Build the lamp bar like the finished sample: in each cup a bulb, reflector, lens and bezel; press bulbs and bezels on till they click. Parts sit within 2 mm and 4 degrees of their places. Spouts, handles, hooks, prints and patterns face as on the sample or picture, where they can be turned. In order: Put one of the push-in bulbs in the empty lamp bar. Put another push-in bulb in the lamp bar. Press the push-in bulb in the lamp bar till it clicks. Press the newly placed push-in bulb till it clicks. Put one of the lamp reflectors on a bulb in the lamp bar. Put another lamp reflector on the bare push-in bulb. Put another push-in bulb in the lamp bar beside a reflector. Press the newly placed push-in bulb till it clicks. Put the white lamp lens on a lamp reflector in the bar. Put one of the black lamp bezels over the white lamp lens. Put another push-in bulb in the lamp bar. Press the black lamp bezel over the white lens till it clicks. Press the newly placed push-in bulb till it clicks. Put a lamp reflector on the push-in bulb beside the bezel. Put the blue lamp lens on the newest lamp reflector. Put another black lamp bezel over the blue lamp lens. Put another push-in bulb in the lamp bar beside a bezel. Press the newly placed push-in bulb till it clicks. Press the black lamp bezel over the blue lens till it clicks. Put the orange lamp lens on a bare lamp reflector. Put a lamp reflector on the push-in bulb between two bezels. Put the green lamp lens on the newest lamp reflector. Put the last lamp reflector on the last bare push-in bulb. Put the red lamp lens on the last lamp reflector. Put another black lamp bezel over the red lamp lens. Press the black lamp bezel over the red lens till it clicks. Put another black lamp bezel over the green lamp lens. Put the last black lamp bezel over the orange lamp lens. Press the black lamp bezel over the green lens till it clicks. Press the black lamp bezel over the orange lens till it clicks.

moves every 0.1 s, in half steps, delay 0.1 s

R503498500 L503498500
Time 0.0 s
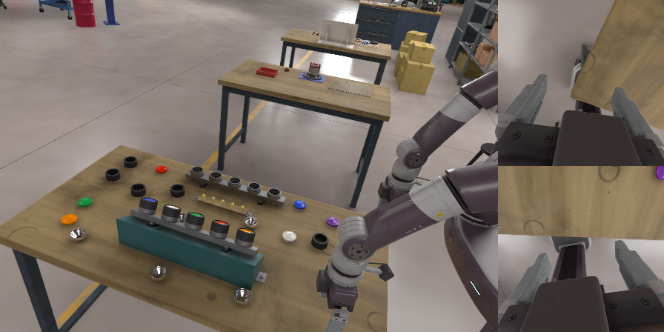C532 R623664453500600500512500599094e665550452 L566669371501600500512500599094e619567365

B499498500
B495491500
B489482500
B484473500
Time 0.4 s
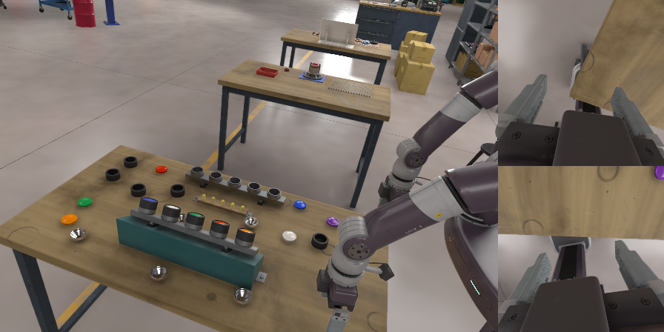C532 R624664454500600501512499599094e666550453 L567670372501600500512500599094e620567366

B480465500
B475457500
B471450500
R501500501 B469445500
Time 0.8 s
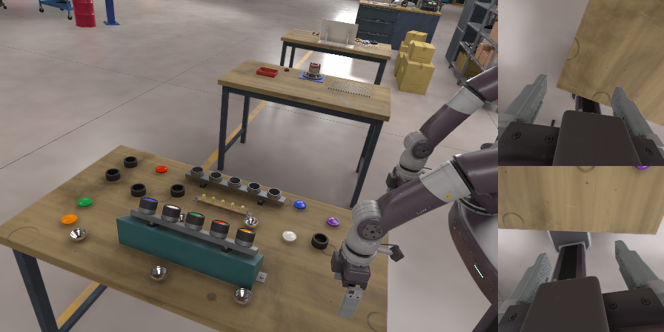C532 R635664469500600500512500599094e676550466 L578669388501600500512500599094e630567379

B466441500
B465440500
B464439500
B465439500
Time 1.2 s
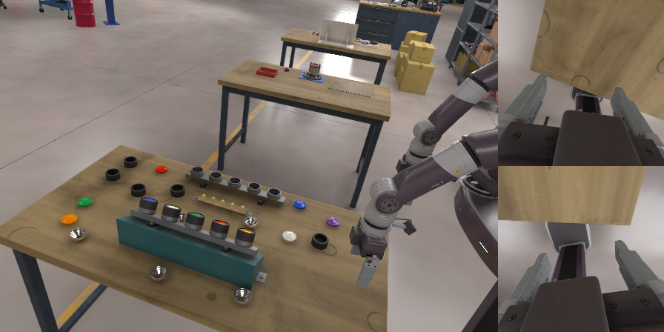C532 R652664492500600500512500599094e692550488 L595669410501600500512500599094e646567401

B466441500
B468444500
B471449500
B475456500
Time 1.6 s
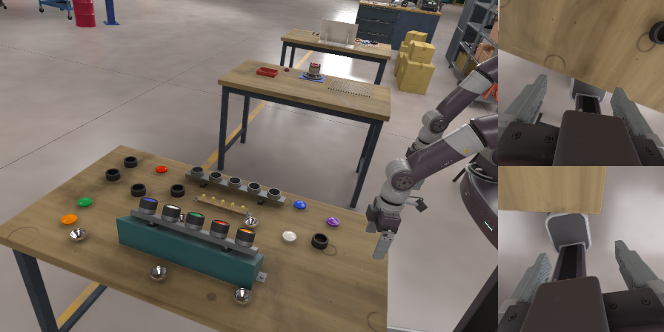C532 R669664515500600500512500599094e709550511 L612669433501600500512500599094e663567424

B478462500
B482470500
B488479500
B493488500
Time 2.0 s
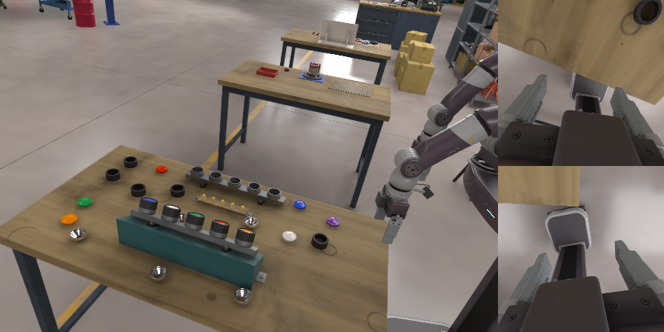C532 R680664529500600500512500599094e720550526 L622669447501600499512500599094e674567439

B498495502
B499495507
B499489514
B498482522
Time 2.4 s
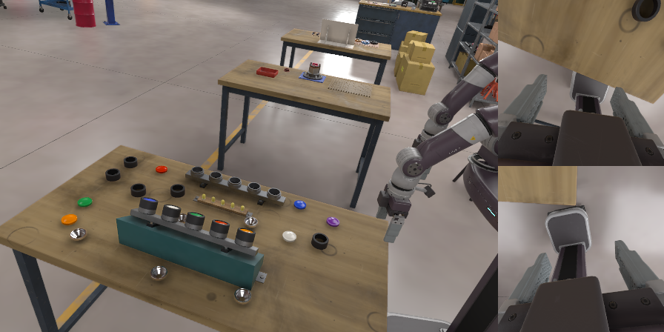C532 R680664529500600501511499599094e722550529 L624669447501600500510500599094e677567442

B498475530
B498468538
B497461546
B497456552
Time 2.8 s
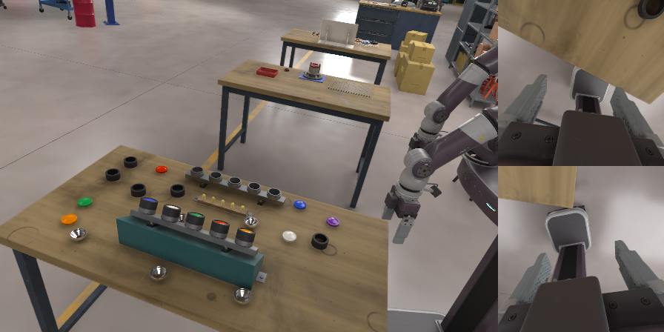C532 R678664534500600500501500600094e720550536 L630669447501600500501500600094e682567446

B497451559
B498447565
B497442570
B497438574
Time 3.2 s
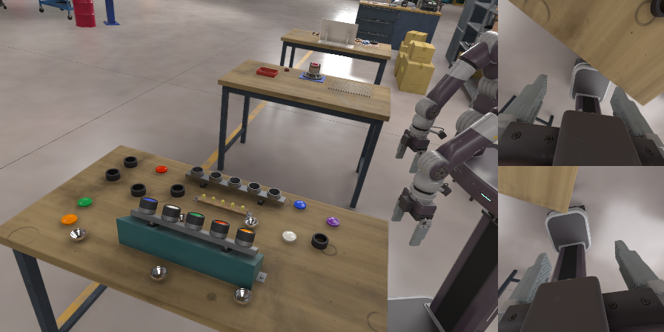C532 R672664540500600501484499599094e714550549 L640669446501600500483500599094e691567454

B497435578
B498432582
B498429585
B498428586
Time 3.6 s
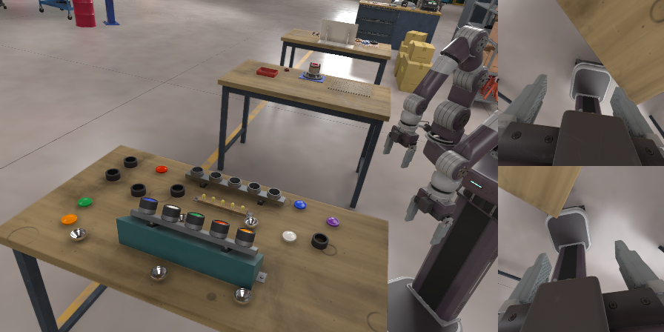C532 R664664548500600500462499592094e702550566 L654669449501600500461500592094e702567467

B498428586
B498427588
B497428587
B497429586
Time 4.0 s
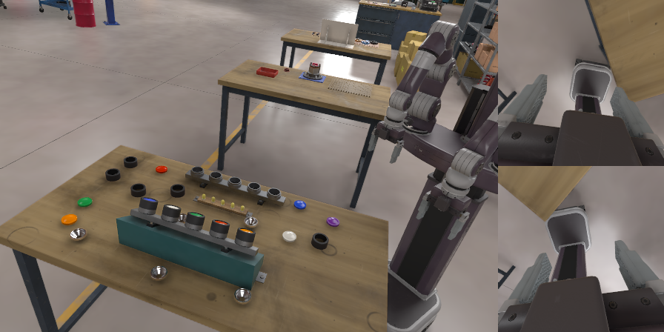C532 R652664553500600500440500580094e685550580 L668669455501600500439500580094e709567485

B498431582
B498434579
B498437576
B497440573
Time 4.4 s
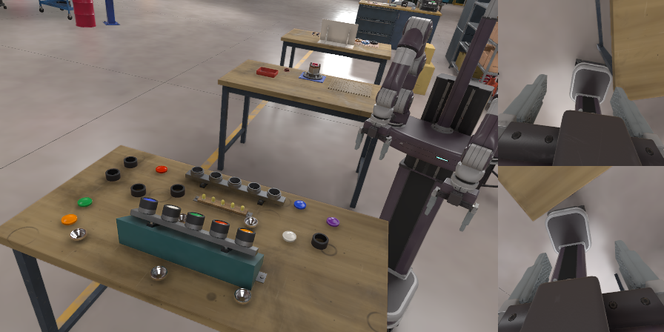C532 R641664556500600500423500563094e666550590 L679669464500600500422500563094e712567503

B497444567
B497449562
B497455555
B497460548
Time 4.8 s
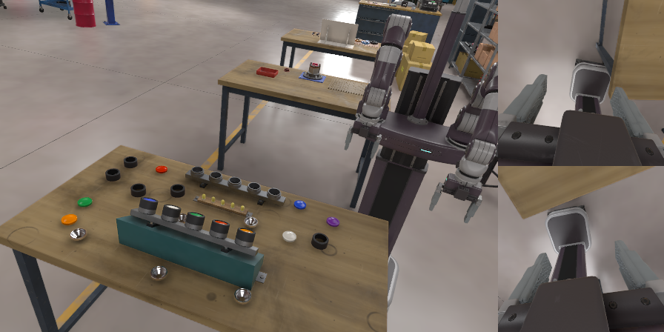C532 R631664556500600500412500547094e649550594 L686669473501600500412500547094e712567518

B498465541
B498472533
B498479526
B499486518
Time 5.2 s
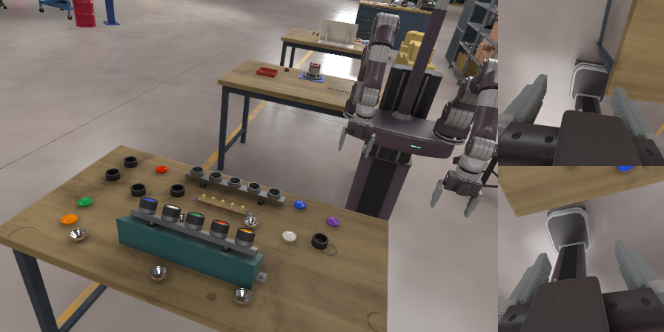C532 R625664555500600500407500537094e638550595 L689669479501600501407500537094e709567527

B500492510
B500495503
B502492500
B504483500
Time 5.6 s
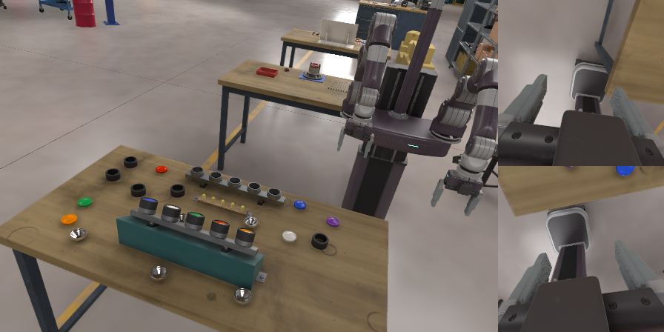C532 R624664554500600500406500535094e635550595 L690669480500600501406500534094e709567530

B507472500
B509462500
B511454500
B512448500
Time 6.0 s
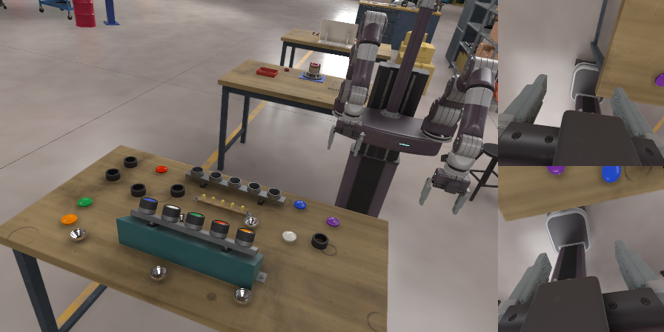C532 R611664556499600500406499535094e624550596 L677669481500600501406500534094e698567531

B514442500
B516437500
B517433500
B516432500
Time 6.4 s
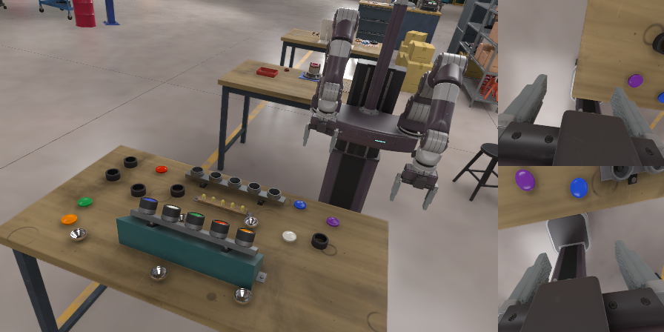C532 R586664558499600500406499535094e600550598 L652669484500600501406500534094e674567534

B517431500
B517430500
B516433500
B515436501
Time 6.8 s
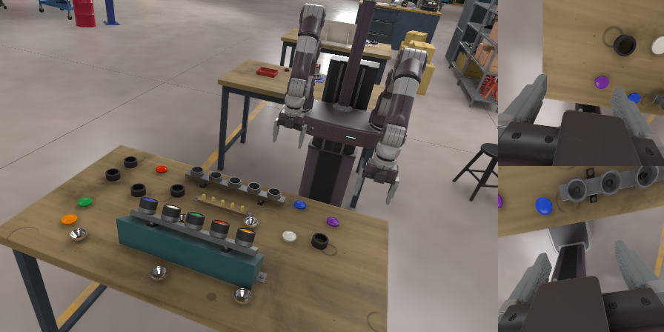C532 R556664562500600500406500535094e571550602 L622669488500600501406500534094e644567537

B515441501
B513447500
B511453500
B509461500
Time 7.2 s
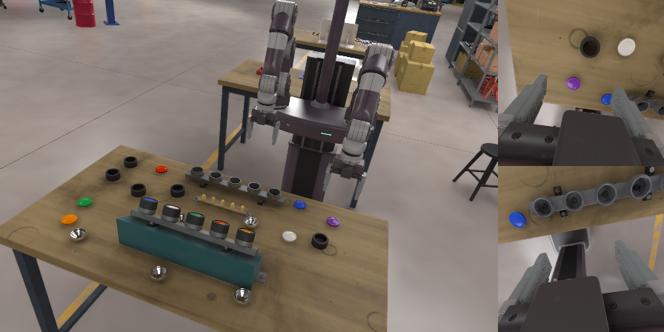C532 R531664565500600500406500535094e545550605 L597669490501600501406500534094e619567540

B508470500
B505480500
B503490500
hold
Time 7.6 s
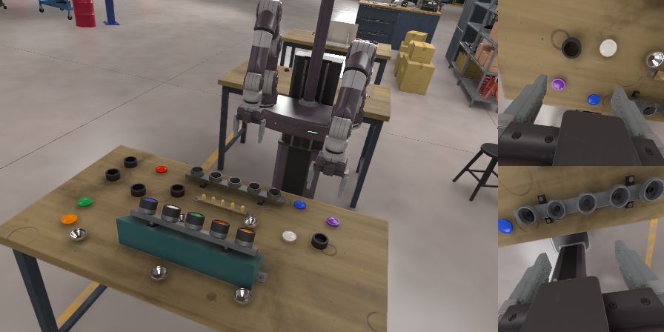C532 R519664566500600500406500535094e531550606 L585669492501600501406500534094e605567542

hold
hold
hold
hold
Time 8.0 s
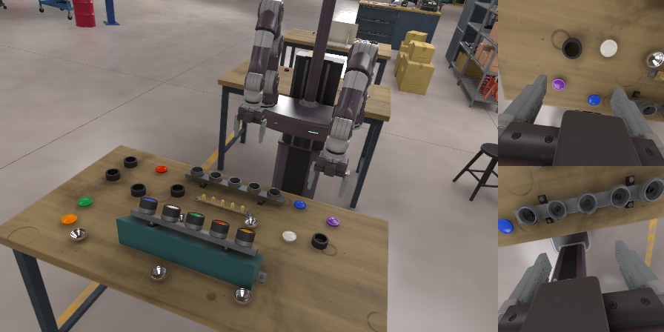C532 R521664566500600500406499535094e531550606 L587669491500600501406500534094e604567541

B500499500
B503492500
B507480500
B512465500
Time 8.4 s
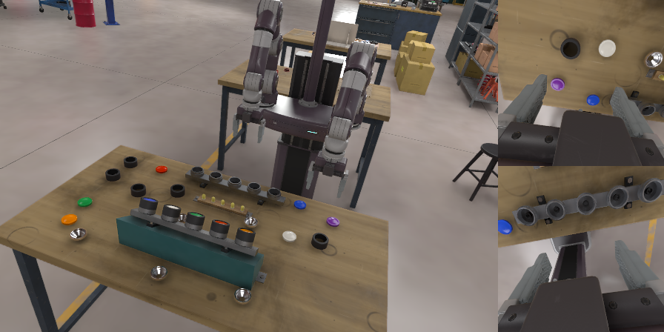C532 R519664566499600500406499535094e530550606 L585669491500600501406500534094e603567541

B515454500
B518446500
B519441500
B520441500
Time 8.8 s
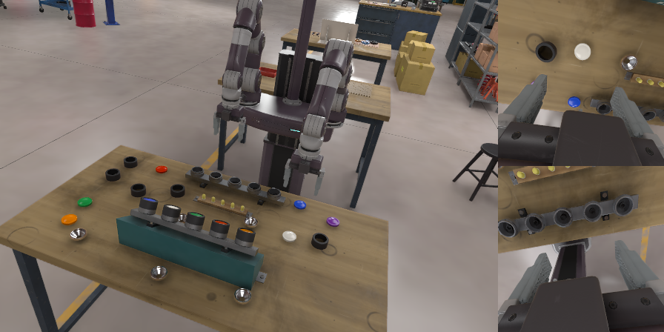C532 R497664566500600500406500535094e511550607 L562669492501600501406500534094e584567542

B519445500
B516452500
B513461500
B509474500
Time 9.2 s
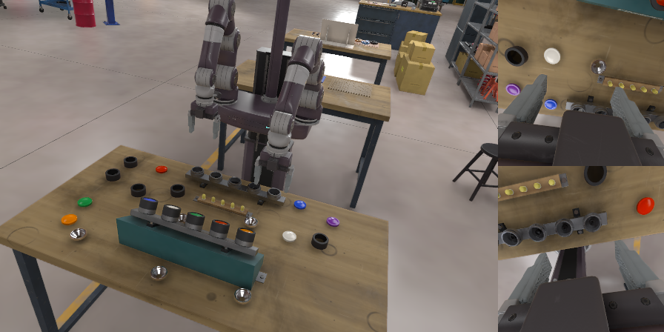C532 R473664567500600500406500535094e487550607 L539669493501600501406500534094e560567543

B504488500
hold
hold
hold
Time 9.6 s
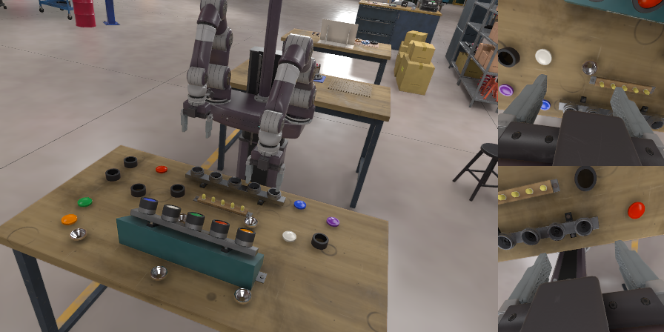C532 R469664567500600500406500534094e480550608 L535669493500600501406500534094e553567543

hold
hold
hold
hold
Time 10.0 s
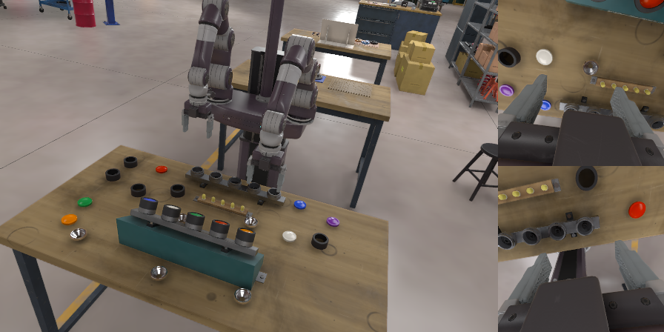C532 R469664567500600500406500535094e480550607 L535669493500600501406500534094e553567543

hold
R506508497500500500460
R507522487500500500460
R510542473500500500460
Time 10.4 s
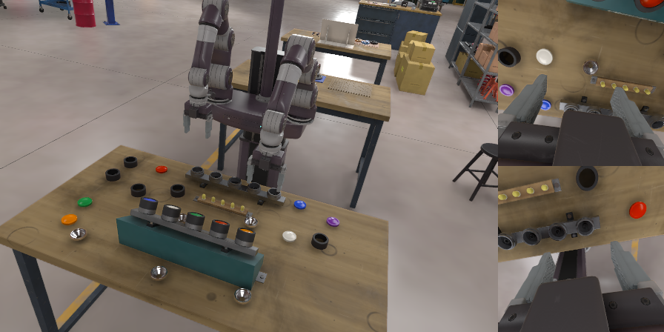C532 R470665567500600500406500535067e479551607 L535669493500600501406500534094e553567543

R514562460500500500476
R519576453
R523582449
R523584446
